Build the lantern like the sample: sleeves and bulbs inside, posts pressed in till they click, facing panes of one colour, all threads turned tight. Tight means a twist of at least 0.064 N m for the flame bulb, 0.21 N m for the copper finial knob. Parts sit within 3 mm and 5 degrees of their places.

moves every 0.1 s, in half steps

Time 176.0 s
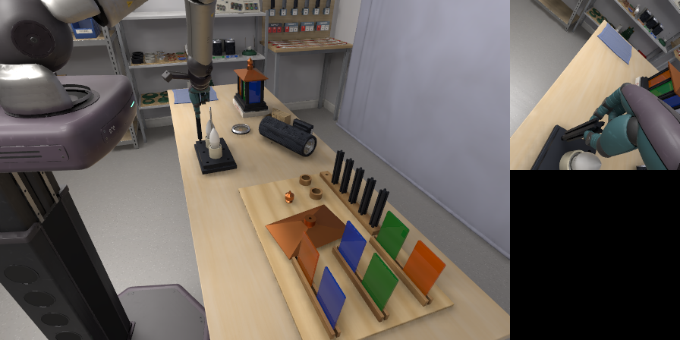C535 R448605492500600501469499595003t515534624i516560625m506545563r490542556l478541551e477484414

R497508499
R497512499
R499512498499500498500
R499512498
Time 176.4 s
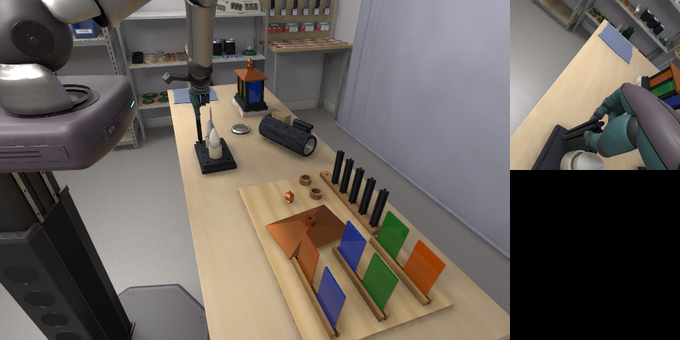C535 R448607492500600501469499595003t515534624i516560625m506545563r490542556l478541551e477485415

R497512499
R497512499
R497512499
R497512499
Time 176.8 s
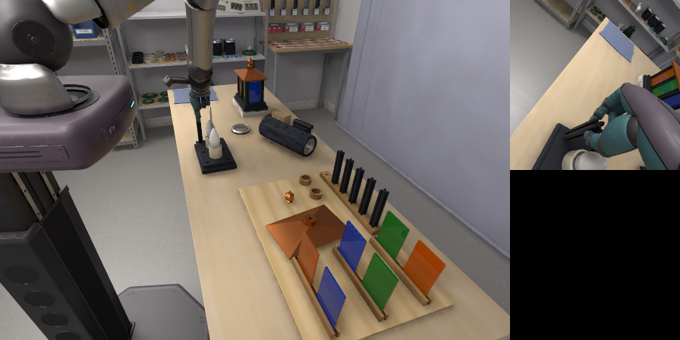C535 R448609492501600501469500595003t515534624i516560625m506545563r490542556l478541551e477487416

R497512497
hold
R499498498
hold
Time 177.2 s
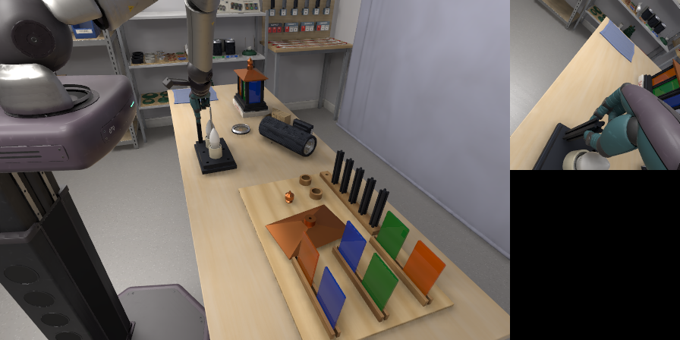C535 R448610492501600501469499595003t515535624i516560625m506545563r490542556l478541551e477488416

R499498498
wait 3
Rt501508498i501492498r499501500
Rt501504499i501496499r500501500
Rt500499500i500501500r500499500
Rt500497500i500502500r500499500
Rt500495500i500504500
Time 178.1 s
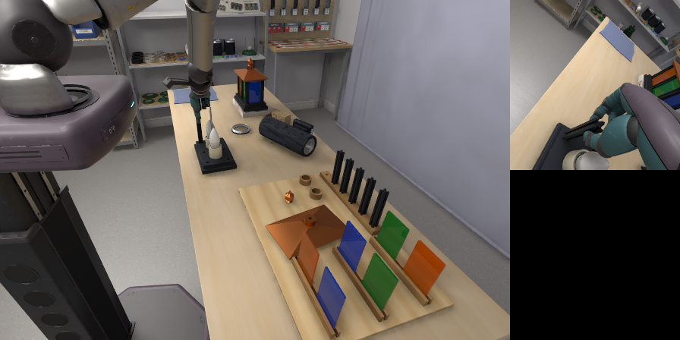C535 R448610492501600501469500595006t515533624i516562626m506545563r490542556l478541551e477488416

hold
Ri499503500m500499503r500500502l500499501
Rt500498500m500500504r500499504l500499503
Rm500499508l501497504
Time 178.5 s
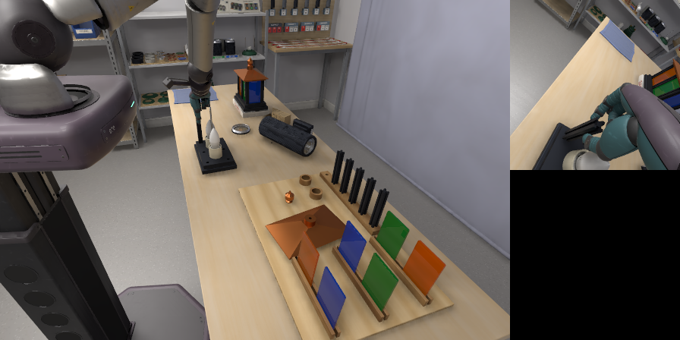C535 R448610492501600501469500595011t515529624i515566626m506544565r490541558l478541552e477488416

R497482497r500499506l501499505
R497462497m500501504
R494448508m500500502r500500504l501500503
R490444525m500500502r500500502l500500502
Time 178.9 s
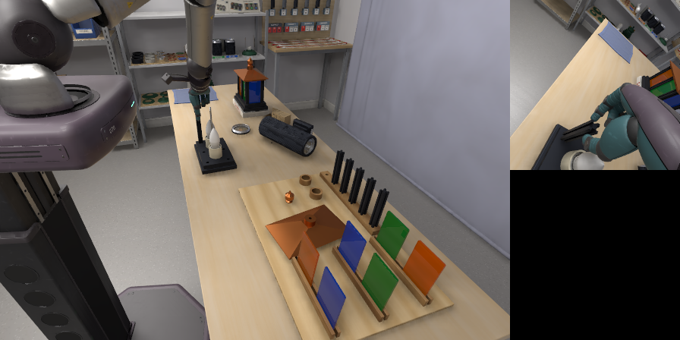C535 R448607492501600501469500595012t515528624i515566626m506544571r490540564l479539557e476484415

R487462530m500499503r500500502l500500502
R490484525m500500502
R492508513m500500502
R498520505
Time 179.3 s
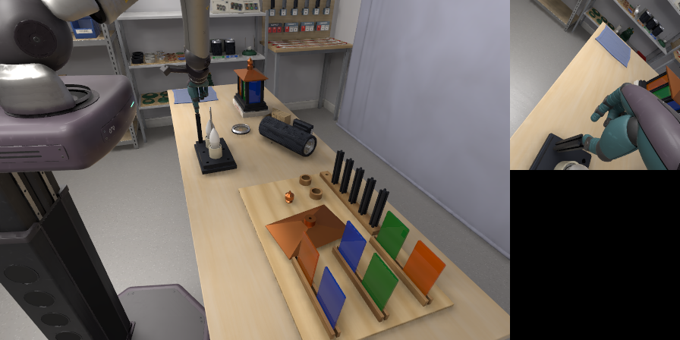C535 R446602497501600501469500595012t515528624i515566626m506543574r490540566l479539559e472481417

R498526501501500502500
R499532496
R498534494
Rt499496502
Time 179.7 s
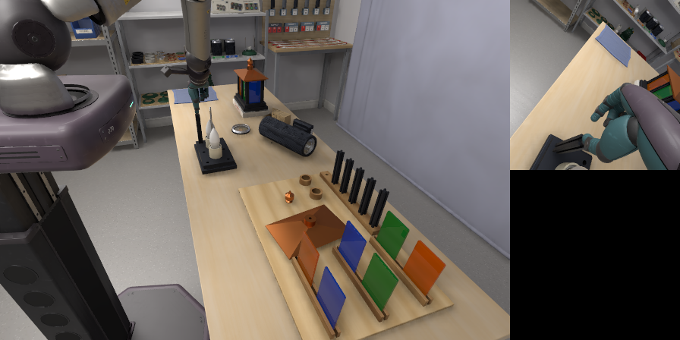C535 R446603497500600501469499595011t516529623i515566626m507543574r490540566l479539559e473483418

R499532496500500500500
R498532494t498498502
R498532494t498498502
Rt498498502
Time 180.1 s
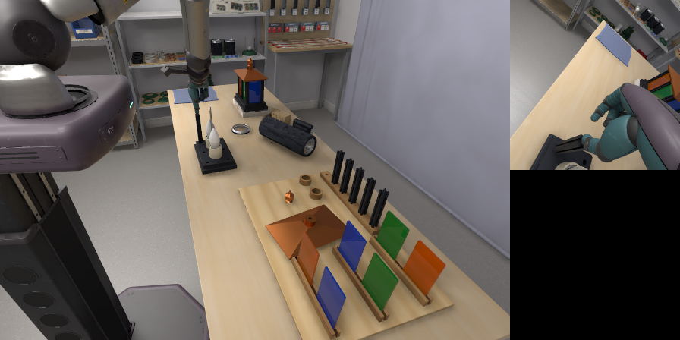C535 R446603498500600500470500595012t516528624i515566626m507543574r490540566l479539559e472483419

R499526492
R499508492
R507484491503502501500t498496501i500501500
R526452491503508501500
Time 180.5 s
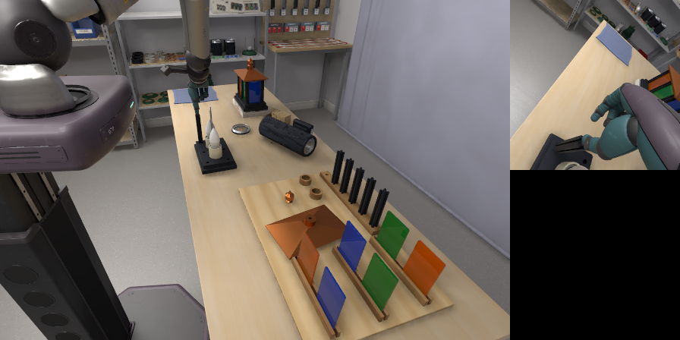C535 R446602497500600499470501595012t515527625i515566626m507543574r490540566l479539559e471482418

R555428487504516501500
R586432481504524499500t500500499
R614458475502532499500t501502499
R630480472500538500500
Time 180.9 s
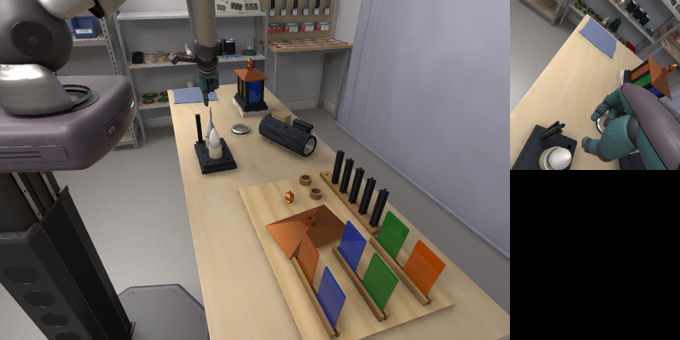C535 R459593495500600501481499598015t514525625i515567626m506543574r490540566l479539559e473474410

R636492470500542500500
R634496464500542500500
R632498460500542500500
R630498455500542500500
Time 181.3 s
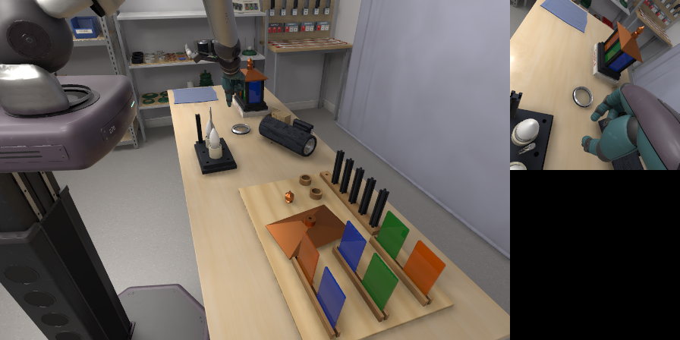C535 R482592490500600500506500600014t515526625i515567626m506543574r490540566l479539559e477473404

R632498452499544498500
R630496448499544498500
R628498443499544498500
R624498438500546500500
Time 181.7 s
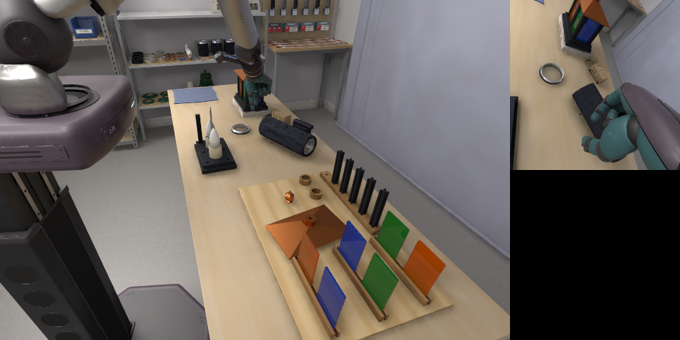C535 R504592482500600500531500595014t515526625i515567626m506543574r490540566l479539559e479472401

R623498434500546500500
R622496430499546498500
R619496427499546498500
R614498420499546498500
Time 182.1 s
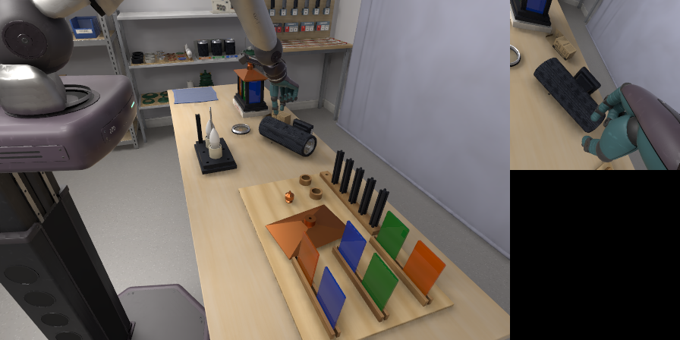C535 R525592470500600500555500583014t515526625i515567626m506543574r490540566l479539559e480472399

R613498416501546497500
R609498411502546499500
R606496408500546500500
R602498403500546500500
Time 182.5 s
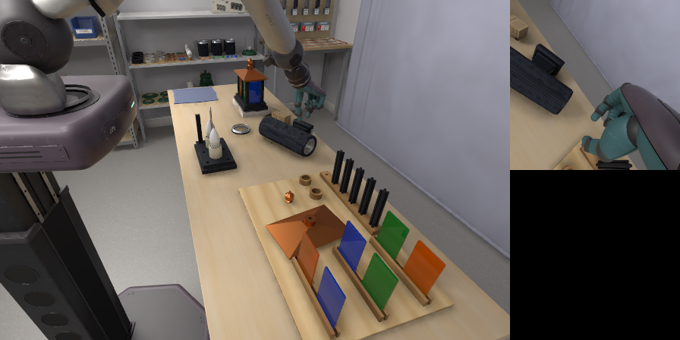C535 R542591458500600501573500568014t515526625i515567626m506543574r490540566l479539559e481473398

R597498401499546498500
R594502398499546498500
R588512400499542498500
R572538414499536498500
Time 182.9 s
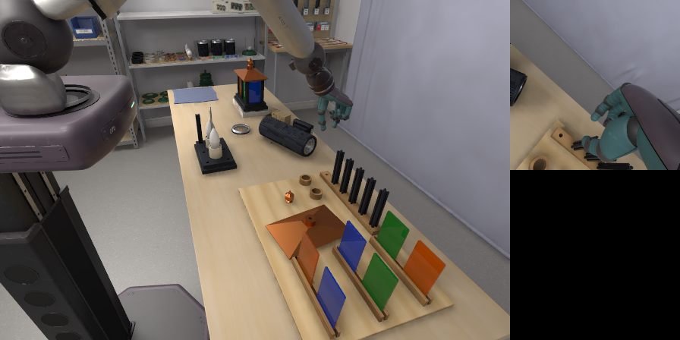C535 R561592440500600500590500543014t515526625i515567626m506543574r490540566l479539559e483475399

R552560431500528500500
R530564458
R514552478499508498500
R503530490
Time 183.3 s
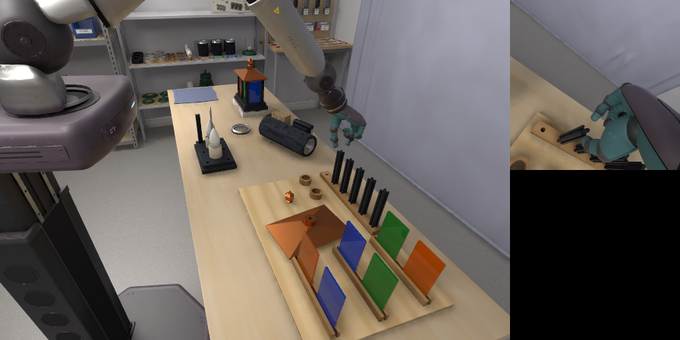C535 R568602431500600500595500532014t515526625i515567626m506543574r490540566l479539559e487484400

hold
R497502497500500500500
hold
hold
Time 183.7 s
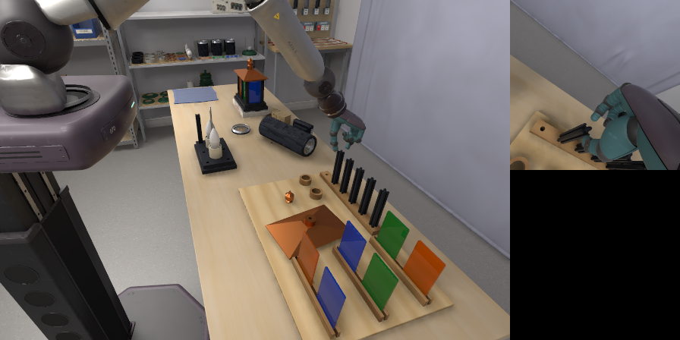C535 R568604431500600500595500532014t515526625i515567626m506543574r490540566l479539559e487485400

R497516499
R497534499
R497546499
R499544498
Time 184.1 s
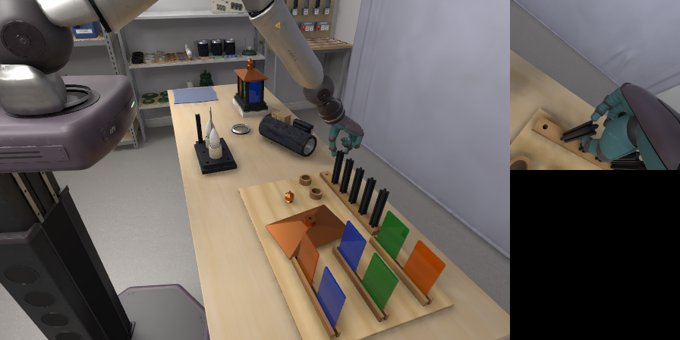C535 R568609431500600500595500532014t515526625i515567626m506543574r490540566l479539559e489489401

R499528496500500500500
R497514497
hold
Rt500505500i500494500
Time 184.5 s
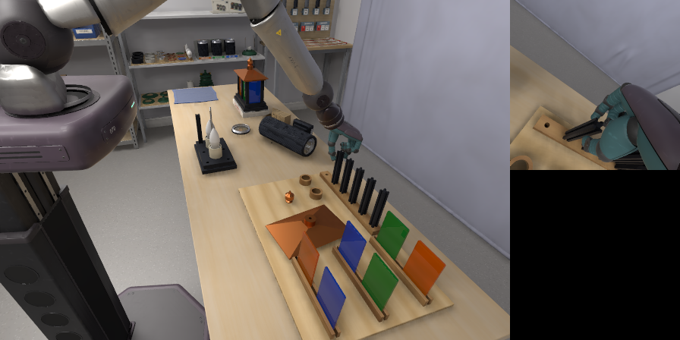C535 R568612431500600500595500532014t515526625i515567626m506543574r490540566l479539559e490492401

hold
Rt500505500i500494500
Rt500505500i501494500
Rt500505500i501494500
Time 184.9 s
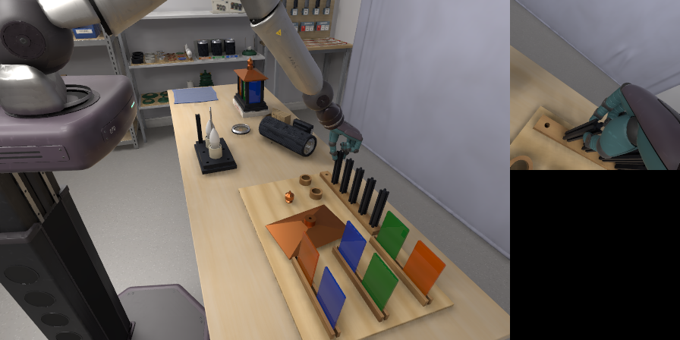C535 R568612431500600500595500532005t515532625i515561626m506543574r490540566l479539559e490492401

Rt500501499i500497499
Rt501505498i501494497m500500499r500500499
Rt501508497i501492497m500500497r500500497l501500497
R499498498t501509498
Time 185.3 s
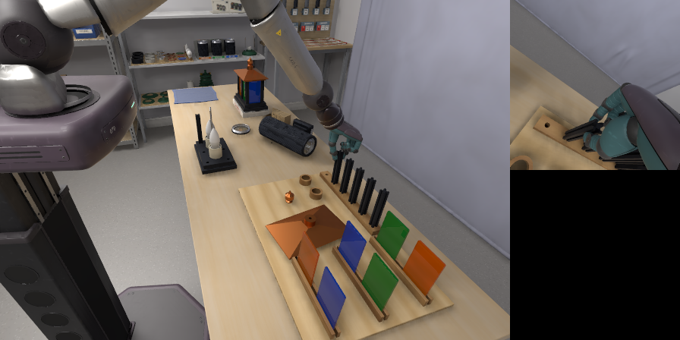C535 R568612431500600500595500532004t515532624i516559625m507543573r490540564l479539558e490492401

Rm500500497r500500497
Ri501492498m500500497r500500497l500500498
Rm500500497l500500498
Rm500500497r500500497l500501498
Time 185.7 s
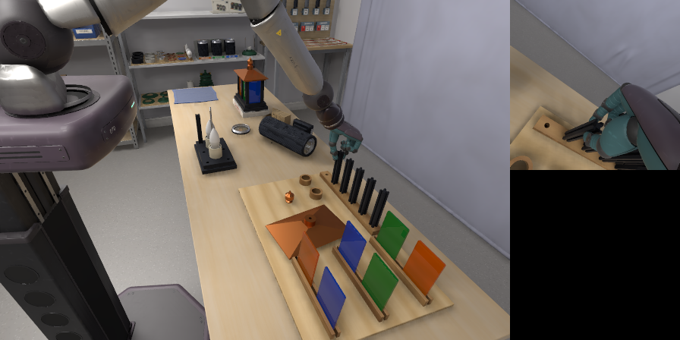C535 R568612431500600500595500532003t515533624i516559626m507544569r490540561l479539555e490492401

Rt501509497m500500497r500500497l501501498
Ri501492497m500500497l501501498
R497488497m500500497r500501498l500501498
R497468499
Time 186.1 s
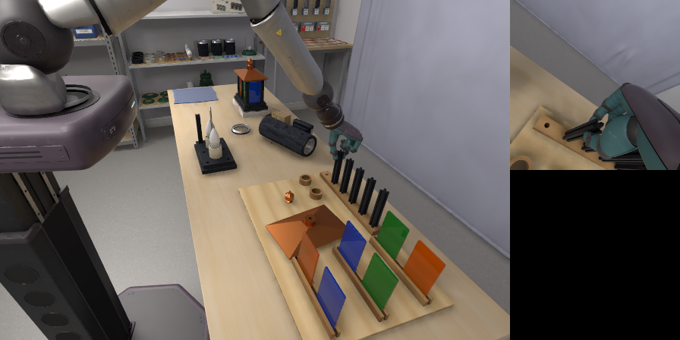C535 R568612431500600500595500532003t515533624i516559625m507544565r490541558l479541552e490492401

R492438503500498500500t501508498m500500497r499501498l500501499
R483408512500492500500
R464398530500484500500
R439404551501472502500m500501499r500502499l500500499
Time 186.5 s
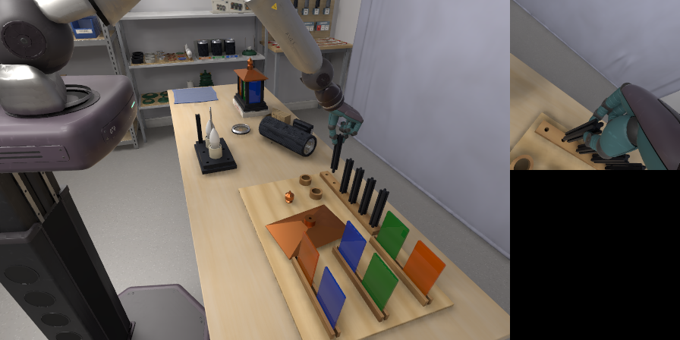C535 R566600433500600500594500535004t515533624i516559625m507544563r490541557l479542552e486481400

R418422569501462502500
R404434578500454500500
R398442580500452500500
R397446580500452500500
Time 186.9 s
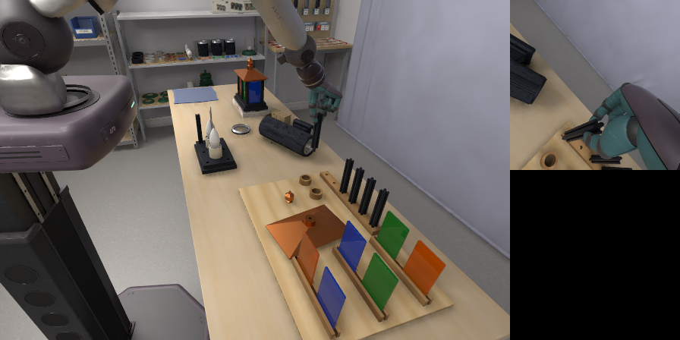C535 R549587447500600500581500559004t515533624i516559625m507545562r490543556l478541551e481470395

R395448581501452502500
R394448579501452502500
R393448575501452502500
R390452574500452500500
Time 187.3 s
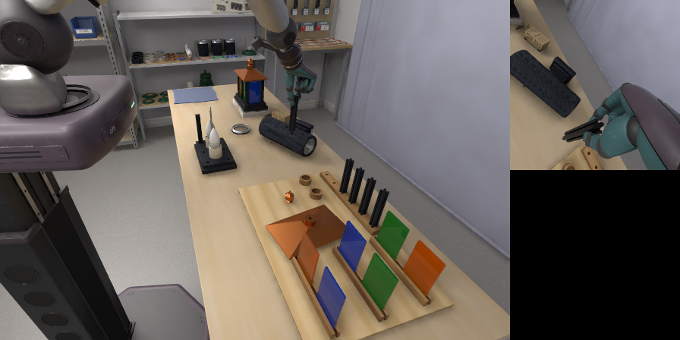C535 R531578461500600499561501579004t515533624i516559625m507545562r490543556l478541551e477463391

R390462572500452500500
R388476573500450500500e492492501
R387492571501450502500
R384504570501452502500
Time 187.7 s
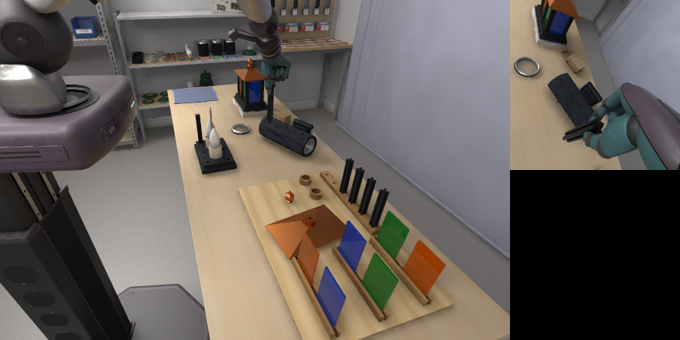C535 R513575473500600499536501593004t515533624i516559625m507545562r490543556l478541551e475460391

R384512568501452502500
R383516566500452500500
R381516565500452500500
R380516563500452500500
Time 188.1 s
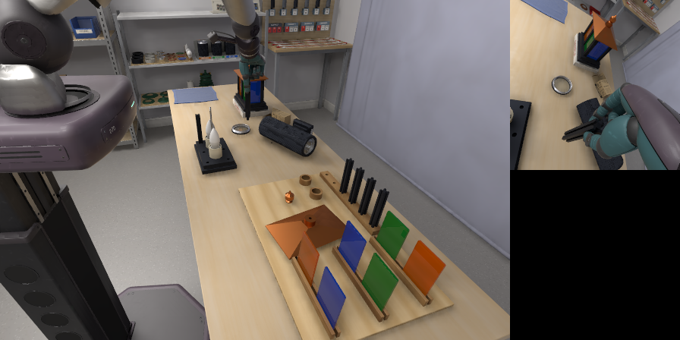C535 R493578485500600499508501600004t515533624i516559625m507545562r490543556l478541551e476464395

R377518562501452502500
R379522559501452502500
R386538555503456501500
R399562545502462499500
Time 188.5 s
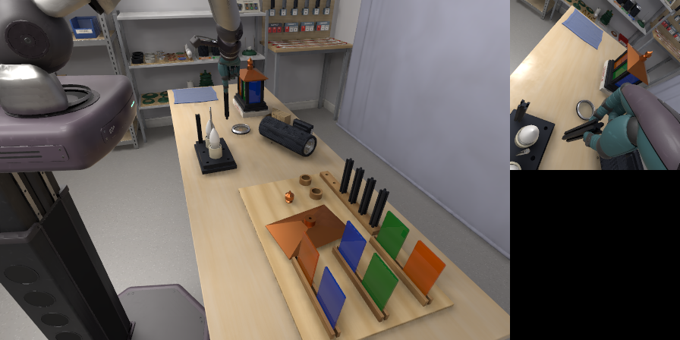C535 R473583495500600499481501598004t515533624i516559625m507545562r490543556l478541551e477470402

R424588533500472500500
R453604518500482500500
R477602506
R491582499
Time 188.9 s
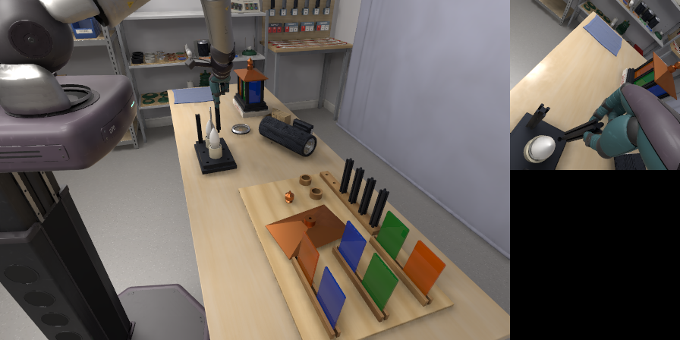C535 R466600498500600498471502596004t515533624i516559625m507545562r490543556l478541551e480483410

R497552497
R499526496
hold
R499500498
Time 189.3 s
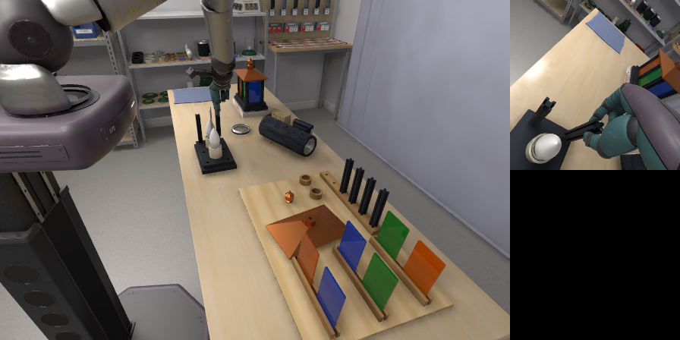C535 R466605498500600499471501596004t515533624i516559625m507545562r490543556l478541551e481489412

hold
hold
R497500499502500499500
R499504498504498499500
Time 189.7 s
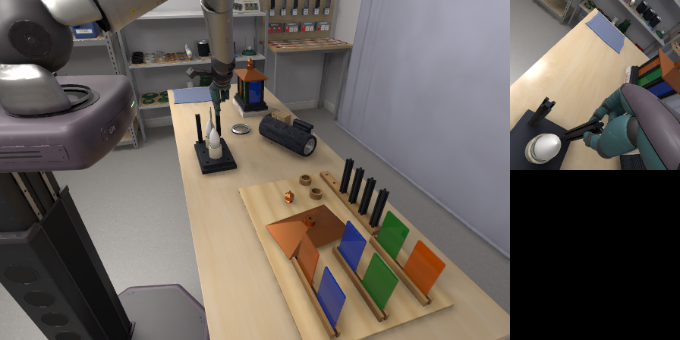C535 R466605498500600499471501596004t515533624i516559625m507545562r490543556l478541551e481489412

R499510498
R499512498
R499514498
R499512498
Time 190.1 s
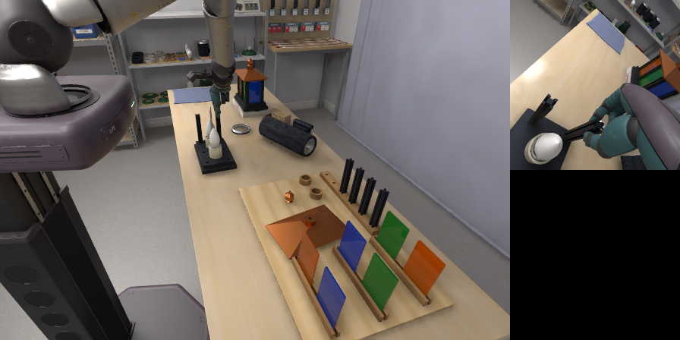C535 R466607499501600500470500595004t515533624i516559625m507545562r490543556l478541551e482491412

R499512498
R499512498
R497514497
R497512497
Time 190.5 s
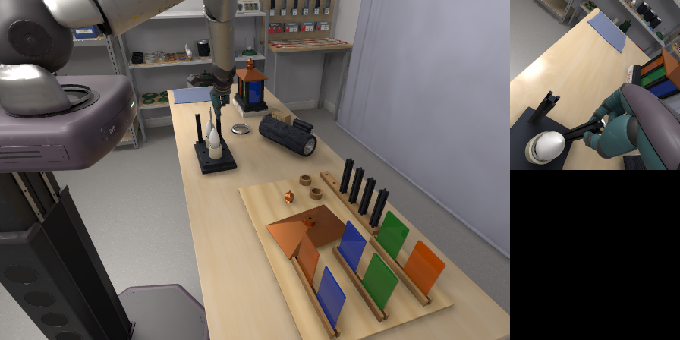C535 R466610499501600500470500595004t515533624i516559625m507545562r490543556l478541551e483494412

R497508497
R499498498
hold
hold
R497498497
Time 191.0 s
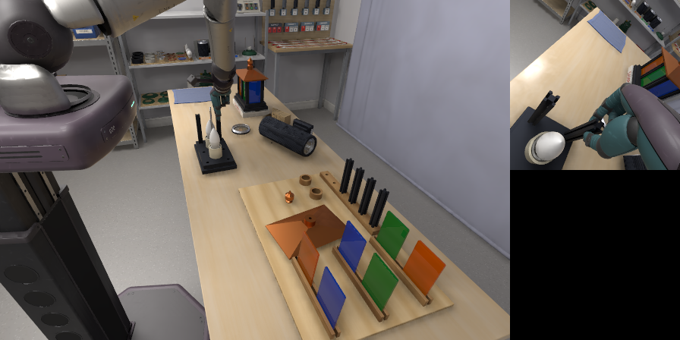C535 R466610499501600500470500595004t515533624i516558625m507545562r490543556l478541551e483494412

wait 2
Rt501507498i501493498
Rt500503499i500497499
Rt500499500i500501500
Rt500497500i500503500
Rt500495500i499505500
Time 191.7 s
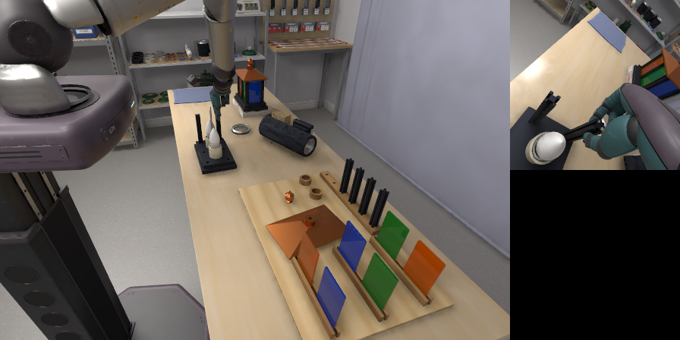C535 R466610498501600500470500595007t515531624i516560625m507545562r490543556l478541551e483494412

hold
Rt500498500i499504500m500499504r500498503l500499503
R499498498i500502500r500497504
Rm499499508r500498506l501498506
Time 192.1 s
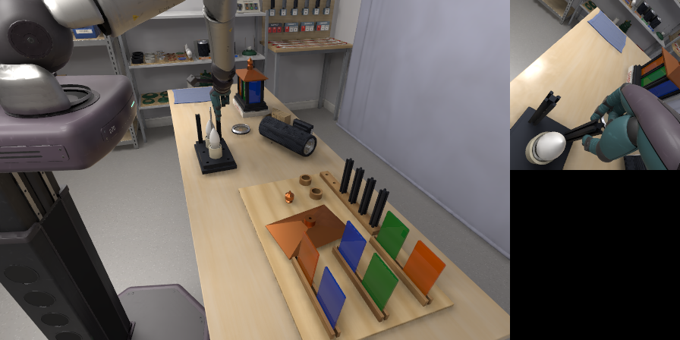C535 R466610498501600500470500595012t515527624i515565625m507544565r490541558l478541553e483494412

R499482498l500499504
R497462499l500500502
R495446510m500500502r500500502l500500502
R489446523501500502500m500500502r500500502l501499503
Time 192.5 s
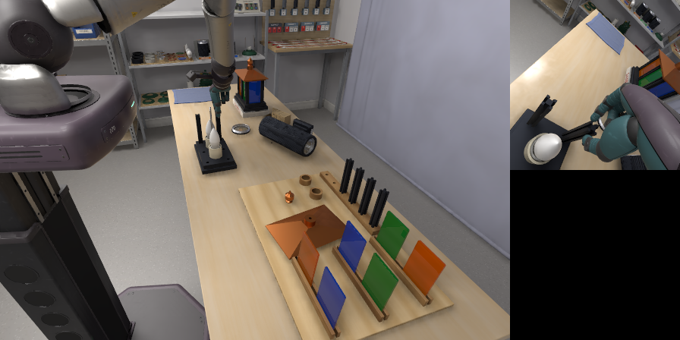C535 R466605499501600501470500595012t515527624i515566626m506543571r490540563l478540557e482490412

R488464527m500500502r500500502
R490488520m500500502r500500502
R493508511
R497520503m500501501r500500501
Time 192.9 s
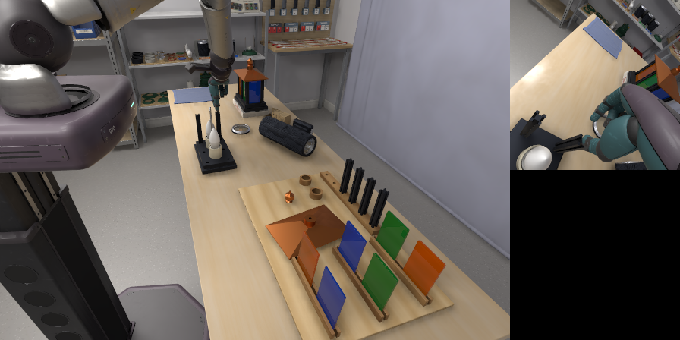C535 R464602503500600500470499595012t515527624i515566626m506543573r490540565l479538560e480489414

R498526501500500500500
R499532496
R498532494
R496532495t499499501
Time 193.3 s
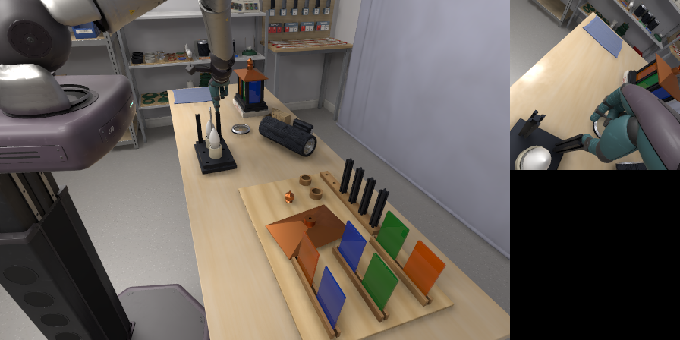C535 R464603503500600500471500596011t516528623i515566626m506544574r490540566l479538560e479490415

hold
hold
R498510494t498499502
R501486491503502501500t498497502i500501500
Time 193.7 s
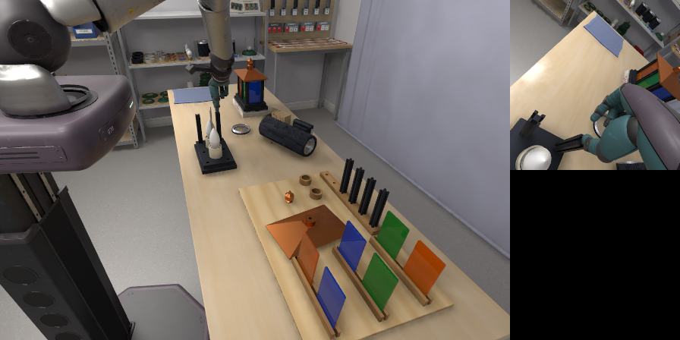C535 R464603503500600499470501596012t516528624i515566626m506544574r490540566l479538560e479490415

R518454483504510499500
R538426474505520496500i500501500
R560426458504530492500t500500499
R577454446503540490500
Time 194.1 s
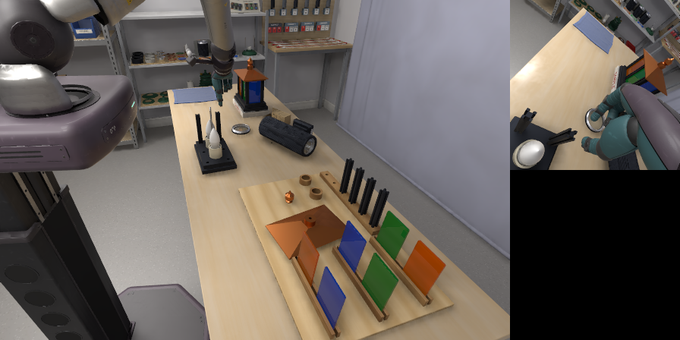C535 R470594500502600501479500598015t514525625i515567626m506544574r490540566l479538560e477480410

R589480439502546489500t501501499
R595492438500548487500
R597496437500548487500
R596496435497548486500
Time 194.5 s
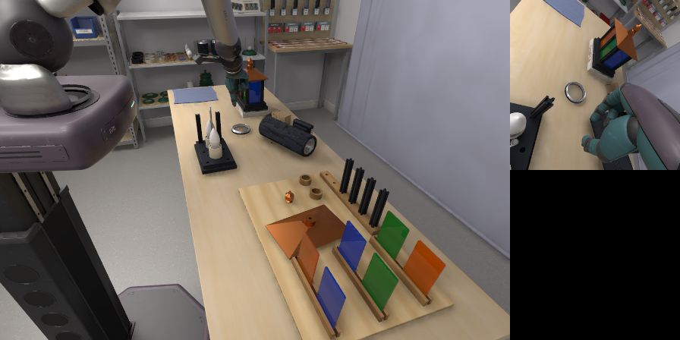C535 R485592490508600500506500600014t515526624i515567626m506544574r490540566l479538560e473471408

R597498432497548486500
R598498430497548486500
R600496427497548486500
R603498424495546487500
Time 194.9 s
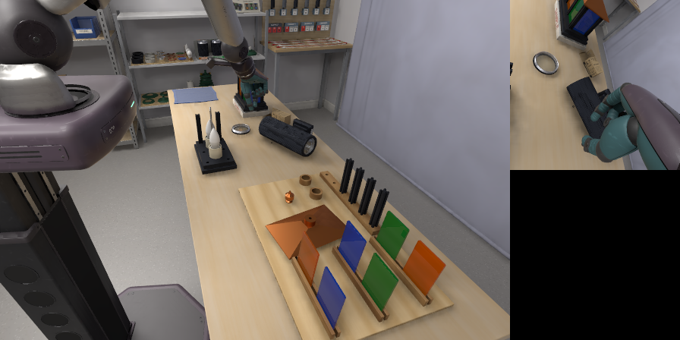C535 R503592479515599495534500594014t515526624i515567626m506544574r490540566l479538560e466466411

R604496422493546486500
R605498419491548486500
R607496416491548486500
R608496414491546486500
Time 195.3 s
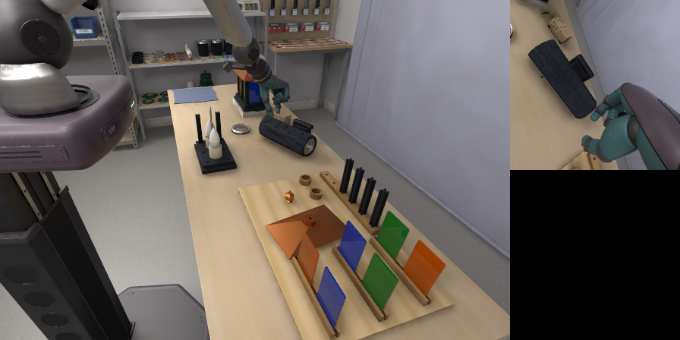C535 R521592465519597486558500581014t515526624i515567626m506544574r490540566l479538560e459467417

R609498411489544487500
R608500410488544489500
R608498408488542489500
R608498408488540489500
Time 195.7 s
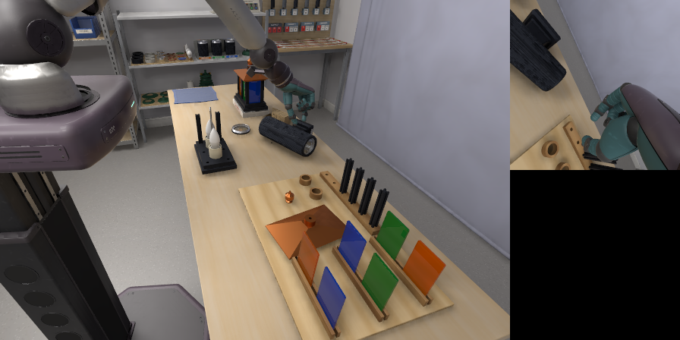C535 R540592450520595475577500563014t515526624i515567626m506544574r490540566l479538560e455474426

R604498404486538490500
R604498403486538490500
R602500403486536490500
R600508404487532492500e526608527
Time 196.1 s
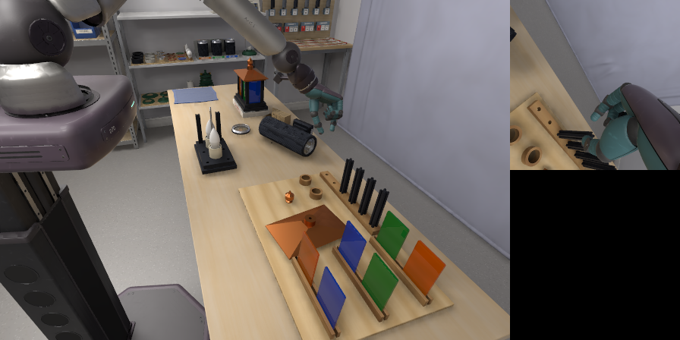C535 R558592433518591463589500545014t515526624i515567626m506544574r490540566l479538560e456488433

R586534413487526494500e535612515
R569558430490520495500
R541566454492512496500
R521558474
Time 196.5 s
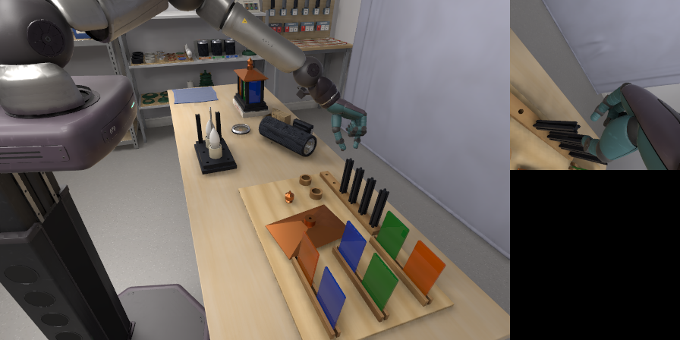C535 R571599421515588455595500532014t515526624i515567626m506544574r490540566l479538560e462505434

R505536490
hold
R499504496
hold
